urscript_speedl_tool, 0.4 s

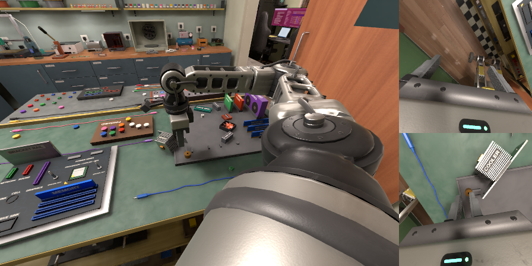R -65 337 362, 0 100 0, -26 0 96, 19. L -500 120 -204, 0 100 0, 57 0 82, 110. Base. Head -55 40. Camera 437, 0 64 77, 100 0 0

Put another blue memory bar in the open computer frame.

speedl(in_tool([-0.232, 0.042, 0.008, 0.00, 0.00, 0.06]), a=5) # right
rq_move(212) # right
speedl(in_tool([0.000, 0.000, 0.000, 0.00, 0.00, 0.00]), a=5) # left
rq_move(0) # left
set_base([0.000, 0.000, 0.000])
set_head([0.00, 0.00])
